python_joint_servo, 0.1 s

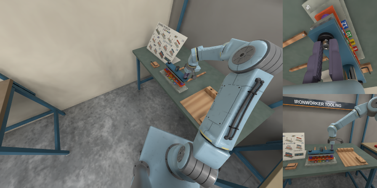R joints 9 43 27 89 -39 62 -25, 622 74 149, 0 0 -100, -55 84 0, 12. Torso joints 582. Camera 5 210 700, 51 20 -84, 36 -93 0
arm.servo_j([0.158, 0.757, 0.463, 1.553, -0.689, 1.089, -0.439])
arm.gripper.move(0.012)
torso.move(0.582)

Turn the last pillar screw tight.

arm.servo_j([0.088, 0.741, 0.348, 1.545, -0.582, 1.067, -0.024])
arm.gripper.move(0.000)
